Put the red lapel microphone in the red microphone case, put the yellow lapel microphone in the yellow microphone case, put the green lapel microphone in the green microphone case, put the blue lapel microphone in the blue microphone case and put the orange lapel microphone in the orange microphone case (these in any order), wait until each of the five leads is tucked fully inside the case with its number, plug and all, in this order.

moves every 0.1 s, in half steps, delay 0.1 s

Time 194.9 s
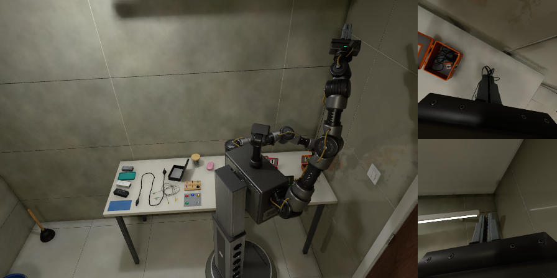C538 R640581541527437573594500466005e616682465 L686857595523597507529500404002e613767600

L498448500500498494497
L496442502500496492500
L490428502499492486500
L484410505501488478505
L478392507501482470500
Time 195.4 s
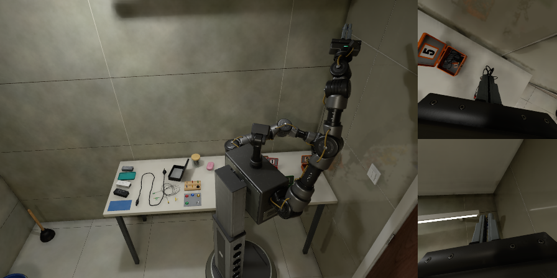C538 R640581541527437573594500466005e616682465 L685840595532595508533497406002e607755611

L478396507499482470500
L486438505497490482497
hold
hold
L504504498500500502505
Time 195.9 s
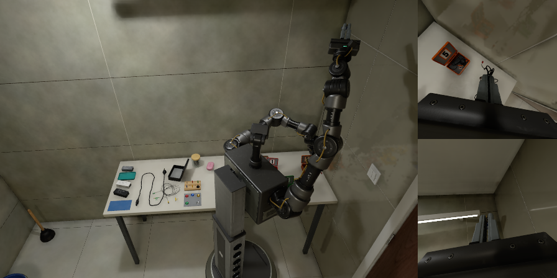C538 R639581541527437573594500466005e616682465 L681824597546588511541490409002e600748620

hold
hold
hold
L498498500500500500497
L500500500
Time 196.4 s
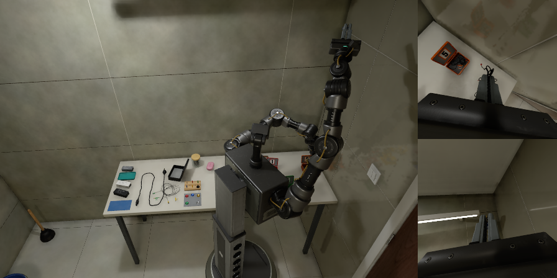C538 R640581541527437573594500466005e616682465 L681824596545588511541491409003e600748619

L500500500500500500505
L500500500
hold
L500500500500500500497
L500500500
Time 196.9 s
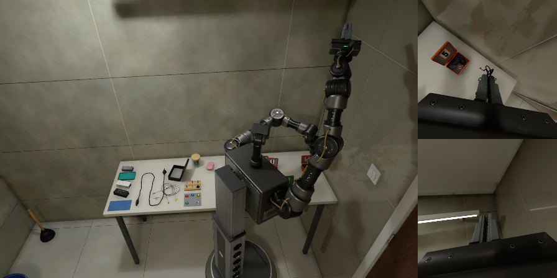C538 R640581541527437573594500466005e616682465 L682824596545588511541491409004e600748619

Le500490496
L500500500500500500505
hold
hold
L498500500500500500497
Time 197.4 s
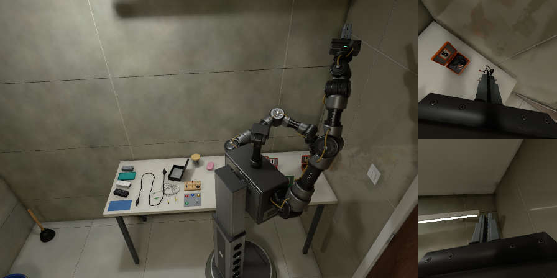C538 R640581541527437573594500466005e616682465 L682824596545588511541491409004e600746619

hold
L500498500
L500498500500500500505
L500498500500500500505
L500500500
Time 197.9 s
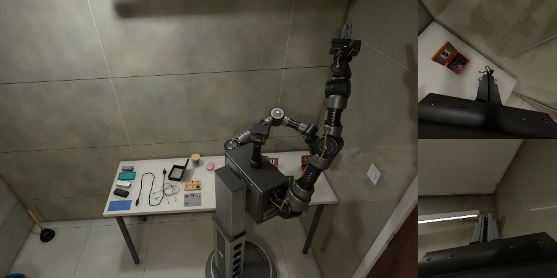C538 R640581541527437573594500466005e616682465 L682824596545588511541491409004e600746619

hold
hold
hold
hold
hold
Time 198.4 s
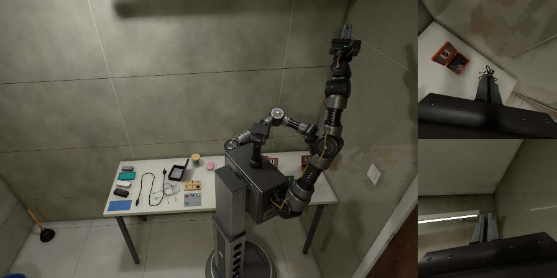C538 R640581541527437573594500466005e616682465 L682824597545588511541491409003e600746619

hold
hold
hold
hold
L492478502498492496500
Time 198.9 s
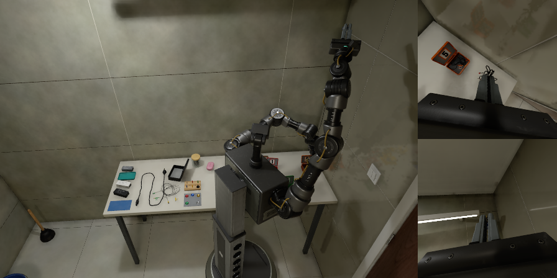C538 R640581541527437573594500466005e616682465 L682824596545588511541491409003e600746619

L480452505494484492500
L465428512485470489500
L451418516479456487500
L437424519473446485500
L433440521469440486500
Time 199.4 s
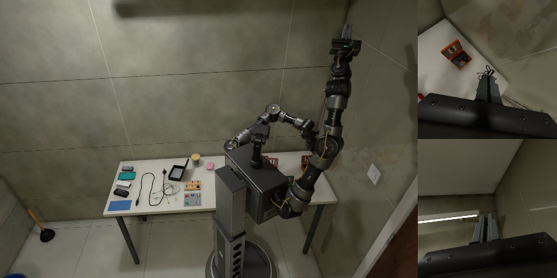C538 R640581541527437573594500466005e616682465 L673809599550586513561476424003e590738627

L431460523467438488500e446462535
L431474523465438488500e445460529
L429484524465438490500e445460525
L427490524466438492500e447468525
L429494524466438496500e451464516
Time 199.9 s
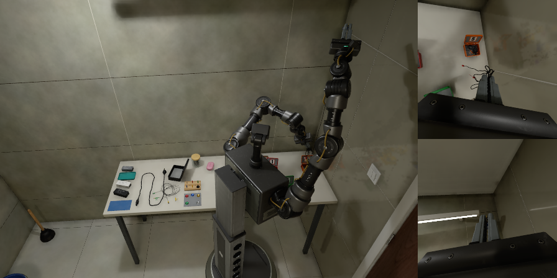C538 R640581541527437573594500466005e616682465 L655800605552584516585452477003e576729636

L429498524466436500500e455472514
L431500523466436504500e458470508
L431502523468434508500e462470506
L431504523471434511500e468466498
L433508521473434515500e474468493
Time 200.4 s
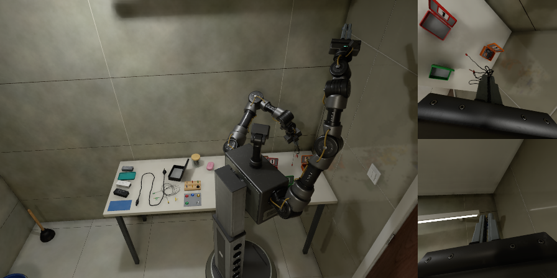C538 R640581541527437573594500466005e617682465 L637800611541590518580456541003e565721638

L435510521477436519500e482476493
L435512521481434521500e485476489
L433520521485432519500e490484493
L435530521487432517500e494500502
L437546521491436514500
